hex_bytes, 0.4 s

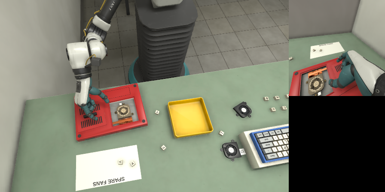R -185 624 271, 47 85 -23, -46 1 -89, 44, tips 15 6 124, 15 87 126, 6 44 74, -10 40 66, -22 39 60. Base. Camera 708, -2 89 46, 100 2 0

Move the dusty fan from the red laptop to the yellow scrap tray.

8E573389162E7EFAFA897800800800800800800800800800800800800800800800800800800
